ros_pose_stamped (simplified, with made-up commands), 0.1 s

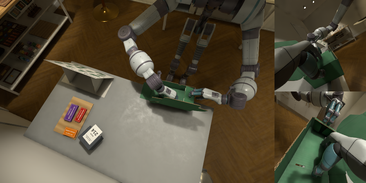R 674 -73 872, 1 2 -100, 6 100 2, 110, tips 21 -7 154, 29 124 155, 6 123 155. L 622 97 943, 6 -54 -84, -8 83 -55, 47, tips 22 -24 153, 30 -92 155, 5 -91 154. Base. Camera 1076 -119 1893, -34 -18 -93, -36 93 -5
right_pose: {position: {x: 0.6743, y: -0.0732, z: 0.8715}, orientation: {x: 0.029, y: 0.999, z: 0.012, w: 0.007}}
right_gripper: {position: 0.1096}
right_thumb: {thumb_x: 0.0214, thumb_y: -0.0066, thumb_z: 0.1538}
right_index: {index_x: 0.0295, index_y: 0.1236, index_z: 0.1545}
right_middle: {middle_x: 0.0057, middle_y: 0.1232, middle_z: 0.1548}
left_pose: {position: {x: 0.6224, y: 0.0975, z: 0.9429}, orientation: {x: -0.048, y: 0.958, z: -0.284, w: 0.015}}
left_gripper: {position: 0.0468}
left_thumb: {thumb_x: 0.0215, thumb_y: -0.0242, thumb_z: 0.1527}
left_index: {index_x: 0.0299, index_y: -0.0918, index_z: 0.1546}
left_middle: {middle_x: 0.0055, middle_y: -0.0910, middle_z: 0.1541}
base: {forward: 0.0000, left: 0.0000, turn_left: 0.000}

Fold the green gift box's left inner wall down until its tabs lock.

right_pose: {position: {x: 0.6740, y: -0.0728, z: 0.8594}, orientation: {x: 0.036, y: 0.999, z: 0.011, w: 0.002}}
right_gripper: {position: 0.0948}
right_thumb: {thumb_x: 0.0254, thumb_y: 0.0004, thumb_z: 0.1548}
right_index: {index_x: 0.0294, index_y: 0.1236, index_z: 0.1545}
right_middle: {middle_x: 0.0047, middle_y: 0.1232, middle_z: 0.1548}
left_pose: {position: {x: 0.6245, y: 0.0949, z: 0.9408}, orientation: {x: -0.049, y: 0.973, z: -0.227, w: 0.010}}
left_gripper: {position: 0.0470}
left_thumb: {thumb_x: 0.0216, thumb_y: -0.0242, thumb_z: 0.1527}
left_index: {index_x: 0.0300, index_y: -0.0914, index_z: 0.1545}
left_middle: {middle_x: 0.0050, middle_y: -0.0919, middle_z: 0.1548}
